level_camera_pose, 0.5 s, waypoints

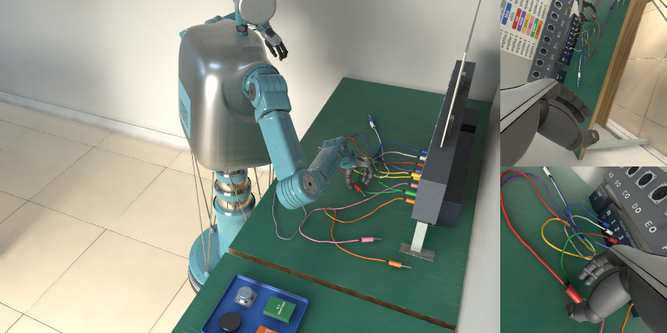R 334 1085 1266, 6 100 -3, 89 -4 45, 44, tips 15 17 124, 21 76 125, 4 76 125. L 86 911 1948, 25 94 23, -67 0 74, 24, tips 15 -27 124, 21 -66 125, 4 -66 125. Base. Camera 1114, -3 62 79, 100 4 0
R584771566506600497589496545044t500500500i500500500m500500500 L522728737525594523433500574024t500500500i500500500m500500500 B500500500

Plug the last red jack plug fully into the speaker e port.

R583772566506600496593496536037t500504500i500495500m500495500
